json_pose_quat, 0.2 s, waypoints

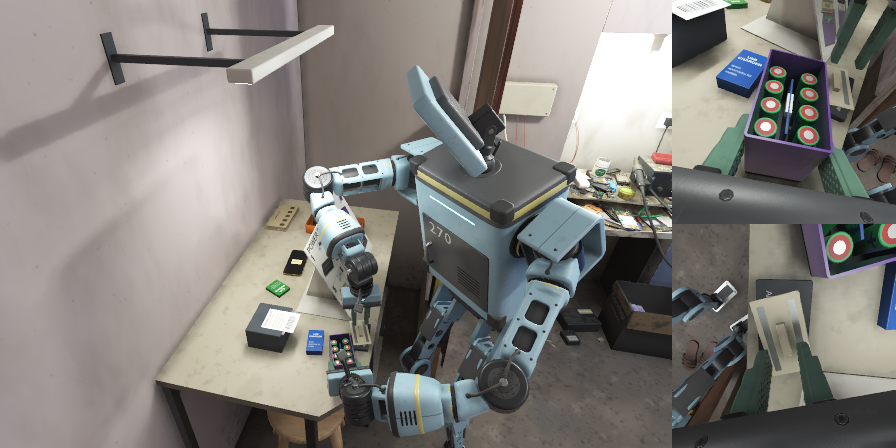R 358 -69 64, -1 2 -100, 92 -40 -1, 26. L 478 36 50, -30 -82 -48, -94 35 -2, 59. Base. Camera 833 641 973, -40 -73 -55, -87 49 -1
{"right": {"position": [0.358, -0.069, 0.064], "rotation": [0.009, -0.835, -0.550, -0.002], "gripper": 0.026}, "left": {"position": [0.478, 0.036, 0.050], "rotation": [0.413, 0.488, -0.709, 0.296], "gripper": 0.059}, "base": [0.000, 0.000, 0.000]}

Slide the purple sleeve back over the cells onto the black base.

{"left": {"position": [0.478, 0.036, 0.048], "gripper": 0.050}}
